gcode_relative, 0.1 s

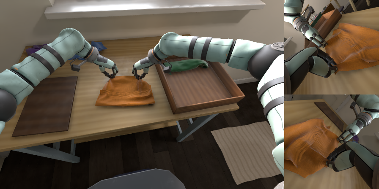R 587 -100 31, 0 2 -100, 21 98 2, 0, tips 13 36 103, 17 47 104, 3 47 104. L 612 37 31, 0 -3 -100, 10 99 -3, 0, tips 13 -36 102, 18 -47 104, 3 -46 104. Base. Camera 201 -16 490, 53 -14 -84, -18 -98 5

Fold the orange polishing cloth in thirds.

T1 G91 G1 X-0.4 Y0.0 Z0.3 A-0.1 B-0.5 C0.0 S0.0
T2 G91 G1 X-0.9 Y-0.1 Z0.6 A0.0 B-0.2 C0.0 S0.0
